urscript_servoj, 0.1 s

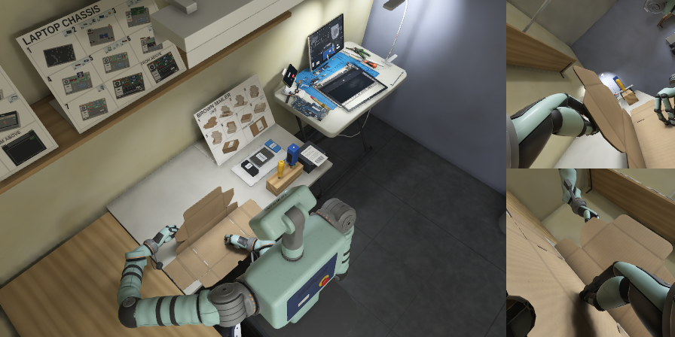R joints -15 -1 -33 108 -17 -16 14, 375 2 11, 58 26 -77, 71 31 63, 0, tips 10 41 102, 18 39 104, 2 44 107. L joints 62 64 -82 83 -9 56 58, 493 159 140, -3 -68 -73, -30 70 -65, 0, tips 11 -41 104, 21 -41 104, 2 -44 107. Torso joints 249. Base. Camera -245 435 1597, 43 -40 -81, -68 -74 1
servoj([-0.2665, -0.0239, -0.5712, 1.8839, -0.3022, -0.2772, 0.2513]) # right
rq_move(255) # right
set_thumb([0.010, 0.041, 0.102]) # right
set_index([0.018, 0.039, 0.104]) # right
set_middle([0.002, 0.044, 0.107]) # right
servoj([1.0842, 1.1210, -1.4298, 1.4425, -0.1487, 0.9774, 1.0121]) # left
rq_move(255) # left
set_thumb([0.011, -0.041, 0.104]) # left
set_index([0.021, -0.041, 0.104]) # left
set_middle([0.002, -0.044, 0.107]) # left
set_torso([0.249])
set_base([0.000, 0.000, 0.0000])

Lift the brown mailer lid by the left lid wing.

servoj([-0.2599, -0.0226, -0.5691, 1.8697, -0.2988, -0.2761, 0.2533]) # right
set_thumb([0.014, 0.041, 0.103]) # right
set_index([0.018, 0.034, 0.102]) # right
set_middle([0.003, 0.038, 0.104]) # right
servoj([1.1197, 1.0141, -1.4420, 1.2392, -0.1436, 1.0359, 1.0785]) # left
set_thumb([0.010, -0.036, 0.105]) # left
set_middle([0.002, -0.044, 0.106]) # left
